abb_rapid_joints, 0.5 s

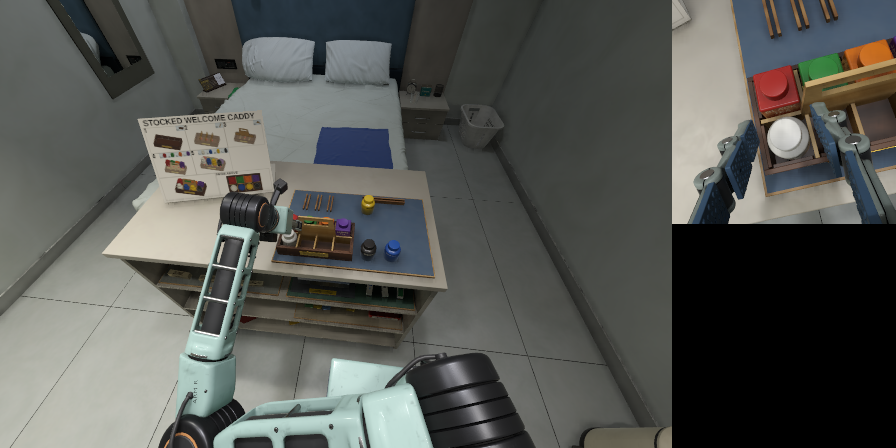R joints -107 112 -111 118 -75 -83 -4, 438 343 908, 58 1 -82, 1 -100 0, 52. Torso joints 330. Base. Camera -3 145 1462, 64 8 -76, 12 -99 0
MoveAbsJ [-106.8,112.2,-110.7,118.4,-75.4,-82.8,-4.5], vmax, fine, tool0;
g_MoveTo 52.5;
Set_torso [330.1];
Set_base [0.0,0.0,0.0];

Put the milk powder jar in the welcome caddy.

MoveAbsJ [-102.6,96.0,-108.2,128.7,-83.3,-79.8,-25.6], vmax, fine, tool0;
g_MoveTo 58.4;
Set_torso [328.1];
Set_base [0.0,-0.1,0.0];
